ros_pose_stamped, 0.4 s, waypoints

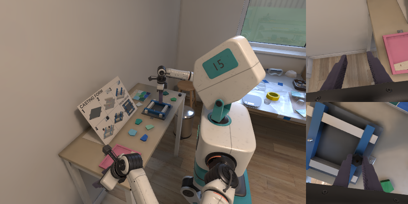R 454 -471 54, 0 1 -100, 11 -99 -1, 24. L 514 315 158, 64 -9 -77, -14 -99 0, 50. Base. Camera 178 659 844, 24 -79 -57, -96 -29 0
right_pose: {position: {x: 0.4537, y: -0.4712, z: 0.0541}, orientation: {x: -0.998, y: -0.056, z: 0.000, w: 0.003}}
right_gripper: {position: 0.0240}
left_pose: {position: {x: 0.5136, y: 0.3151, z: 0.1576}, orientation: {x: 0.938, y: -0.064, z: 0.341, w: 0.024}}
left_gripper: {position: 0.0496}
base: {forward: 0.0000, left: 0.0000, turn_left: 0.000}

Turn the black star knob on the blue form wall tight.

right_pose: {position: {x: 0.4556, y: -0.4721, z: 0.0531}, orientation: {x: -0.923, y: 0.386, z: 0.002, w: 0.000}}
right_gripper: {position: 0.0000}
left_pose: {position: {x: 0.5143, y: 0.3146, z: 0.1575}, orientation: {x: 0.938, y: -0.064, z: 0.341, w: 0.023}}
